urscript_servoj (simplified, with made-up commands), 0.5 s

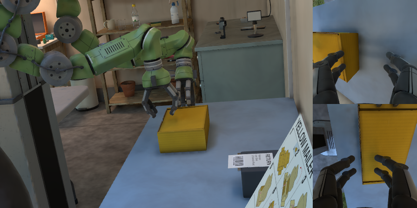R joints -32 -33 79 57 42 -124 72, 403 -6 110, 7 1 -100, 100 5 7, 46, tips 18 -31 146, 18 31 147, -18 32 147, -18 -31 147. L joints 16 -16 46 69 75 -131 -51, 448 187 57, 3 -47 -88, -4 88 -47, 100, tips 18 58 147, 18 -58 147, -18 -58 147, -18 58 147. Torso joints 751. Base. Camera 745 -1393 594, -24 92 -30, 97 21 -13
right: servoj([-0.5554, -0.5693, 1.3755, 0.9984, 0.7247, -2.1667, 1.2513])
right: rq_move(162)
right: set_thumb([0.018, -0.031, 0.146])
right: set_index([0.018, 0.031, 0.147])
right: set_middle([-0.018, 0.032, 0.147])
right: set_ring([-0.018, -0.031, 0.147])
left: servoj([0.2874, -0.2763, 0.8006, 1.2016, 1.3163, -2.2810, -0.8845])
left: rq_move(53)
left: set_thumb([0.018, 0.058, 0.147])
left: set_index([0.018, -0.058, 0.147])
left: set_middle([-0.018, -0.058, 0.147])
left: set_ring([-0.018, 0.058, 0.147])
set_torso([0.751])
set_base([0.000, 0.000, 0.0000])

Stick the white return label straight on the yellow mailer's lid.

right: servoj([-0.2791, -0.4989, 1.4270, 0.9504, 0.8142, -2.2794, 1.0487])
right: rq_move(234)
right: set_thumb([0.018, -0.017, 0.144])
right: set_index([0.018, 0.014, 0.143])
right: set_middle([-0.018, 0.014, 0.143])
right: set_ring([-0.018, -0.013, 0.143])
left: servoj([0.1896, -0.2421, 0.8656, 1.2099, 1.3273, -2.4419, -0.9993])
left: rq_move(80)
left: set_thumb([0.018, 0.053, 0.147])
left: set_index([0.018, -0.050, 0.147])
left: set_middle([-0.018, -0.051, 0.147])
left: set_ring([-0.018, 0.050, 0.147])
